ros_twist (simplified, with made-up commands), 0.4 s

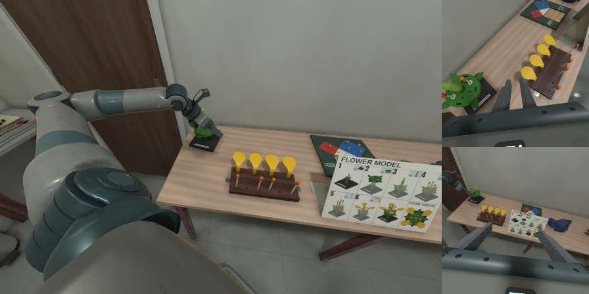R 352 -358 1480, 63 46 -62, 60 -80 2, 128. L 528 406 1077, 54 -25 -81, -32 -94 7, 23. Base. Head 39 44. Camera 116 52 1514, 56 46 -70, 63 -77 0

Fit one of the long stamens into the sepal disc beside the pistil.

right_twist: {linear: {x: 0.000, y: 0.000, z: 0.000}, angular: {x: 0.00, y: 0.00, z: 0.00}}
right_gripper: {position: 0.128}
left_twist: {linear: {x: -0.123, y: -0.166, z: -0.101}, angular: {x: -0.08, y: -0.28, z: -0.89}}
left_gripper: {position: 0.023}
cmd_vel: {linear: {x: 0.000, y: 0.000}, angular: {z: 0.000}}
head: {pan: 0.00, tilt: 0.00}
